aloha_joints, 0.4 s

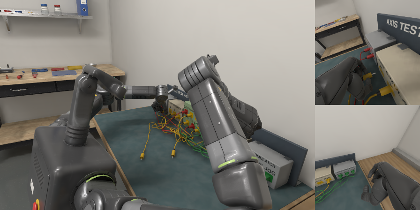R joints 163 63 -91 114 90 -111 107, 441 -313 271, 39 27 -88, 57 -83 0, 13, tips 17 27 106, 18 67 108, 6 44 75, -10 40 67, -21 39 60. L joints 125 34 -109 69 65 -87 122, 724 341 29, 36 -5 -93, -14 -99 0, 3, tips 18 -34 106, 18 -58 108, 6 -45 62, -10 -43 56, -22 -42 51. Torso joints 117. Base. Camera -39 -573 531, 57 74 -35, 79 -61 2
[2.177, 0.598, -1.901, 1.200, 1.139, -1.525, 2.138, 0.03, 0.018, -0.034, 0.106, 0.018, -0.058, 0.108, 0.006, -0.045, 0.062, -0.010, -0.043, 0.056, -0.022, -0.042, 0.051, 2.851, 1.105, -1.585, 1.983, 1.572, -1.935, 1.872, 0.14, 0.017, 0.027, 0.106, 0.018, 0.067, 0.108, 0.006, 0.044, 0.075, -0.010, 0.040, 0.067, -0.021, 0.039, 0.060, 0.117, 0.000, 0.000, 0.000]

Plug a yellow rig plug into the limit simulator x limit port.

[2.142, 0.534, -1.888, 1.074, 1.140, -1.495, 2.089, 0.01, 0.018, -0.041, 0.103, 0.019, -0.050, 0.104, 0.006, -0.045, 0.063, -0.010, -0.042, 0.056, -0.022, -0.042, 0.051, 2.851, 1.105, -1.585, 1.984, 1.572, -1.936, 1.872, 0.14, 0.017, 0.027, 0.106, 0.017, 0.067, 0.108, 0.006, 0.044, 0.074, -0.010, 0.040, 0.066, -0.021, 0.039, 0.060, 0.117, 0.000, 0.000, 0.000]
